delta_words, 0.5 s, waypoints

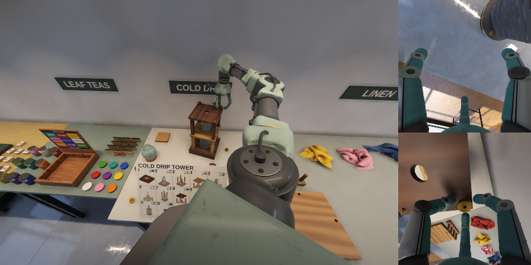R 133 442 703, 1 100 0, 83 0 55, 40, tips 0 -27 146, 25 12 146, -23 16 146. L -355 326 -495, 0 100 0, 55 0 84, 142, tips 0 82 147, 71 -41 147, -71 -41 147. Base. Head -57 43. Camera 777, 0 69 73, 100 0 0

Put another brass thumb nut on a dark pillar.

R up 20 open 2t500499500i500502501m498499500 L right 0 B500500500
